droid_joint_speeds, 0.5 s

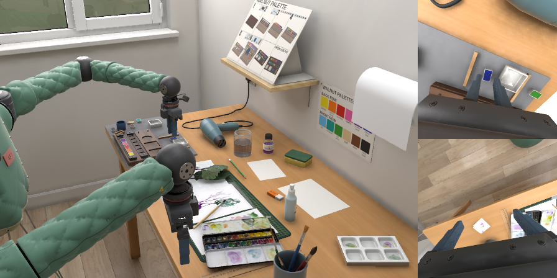R joints 98 85 -82 110 96 -104 25, 608 -608 191, 0 0 -100, 0 100 0, 110. L joints 91 58 -91 108 90 -90 -111, 741 320 50, 0 0 -100, 31 -95 0, 27. Torso joints 459. Base. Camera 483 -1450 857, 21 88 -43, 97 -24 -2

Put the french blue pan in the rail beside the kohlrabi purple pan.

[0.00, 0.00, 0.00, 0.00, 0.00, 0.00, 0.00, 0.00, -0.03, 0.00, -0.01, -0.01, -0.02, 0.02, -0.01, 0.75, 0.000, 0.000, 0.000, 0.000]
